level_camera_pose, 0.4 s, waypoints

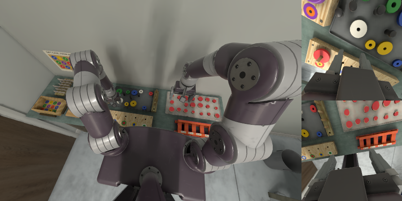R 169 555 316, 0 100 0, 99 0 -16, 94. L -269 789 399, -1 100 -1, 98 1 18, 46. Base. Camera 874, 0 88 48, 100 0 0
R542639329500600500599500484094 L433697350499600499598501518046 B500500500

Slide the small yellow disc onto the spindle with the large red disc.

L446703359500600499582501557046
